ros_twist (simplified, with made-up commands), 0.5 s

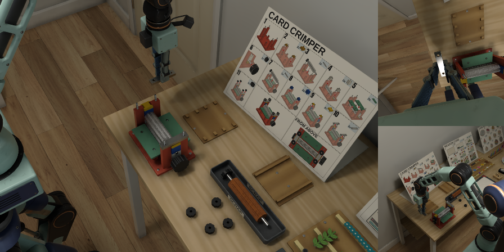R 538 74 136, 1 0 -100, -3 -100 0, 17. Base. Camera 63 -766 1104, 35 51 -78, 83 -56 1

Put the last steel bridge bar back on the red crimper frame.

twist: {linear: {x: -0.149, y: -0.096, z: 0.043}, angular: {x: 0.00, y: 0.00, z: 0.00}}
gripper: {position: 0.000}
cmd_vel: {linear: {x: 0.000, y: 0.000}, angular: {z: 0.000}}
